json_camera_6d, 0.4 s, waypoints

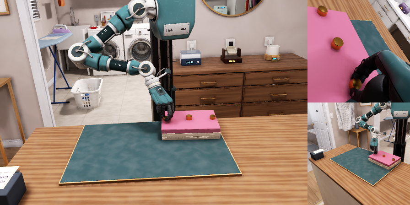R 53 63 1213, 5 92 40, 58 30 -76, 16, tips 14 30 124, 24 61 125, 6 61 125, -10 43 56, -22 42 51. Base. Camera 1495, -4 -92 -39
{"arm": {"position": [0.053, 0.063, 1.213], "rotation": [0.812, -0.268, 0.519, 0.582, 0.299, -0.756], "gripper": 0.016, "thumb": [0.014, 0.030, 0.124], "index": [0.024, 0.061, 0.125], "middle": [0.006, 0.061, 0.125], "ring": [-0.010, 0.043, 0.056], "little": [-0.022, 0.042, 0.051]}, "base": [0.000, 0.000, 0.000]}

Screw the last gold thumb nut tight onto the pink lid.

{"arm": {"position": [0.055, 0.062, 1.213], "rotation": [0.980, 0.027, -0.197, -0.191, 0.390, -0.901], "gripper": 0.001, "thumb": [0.019, 0.049, 0.118], "index": [0.022, 0.050, 0.121], "middle": [0.005, 0.053, 0.121], "ring": [-0.011, 0.043, 0.056], "little": [-0.021, 0.042, 0.051]}, "base": [0.000, 0.000, 0.000]}
